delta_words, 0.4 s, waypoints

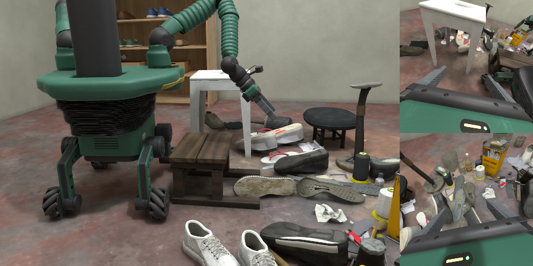R 285 331 1285, 66 75 -11, -16 0 -99, 110. L -328 294 1799, 81 58 -6, -8 1 -100, 110. Base. Camera 687, -1 30 95, 100 3 0

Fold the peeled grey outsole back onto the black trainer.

R down 96 L down 1 tipaway 0 B500500500
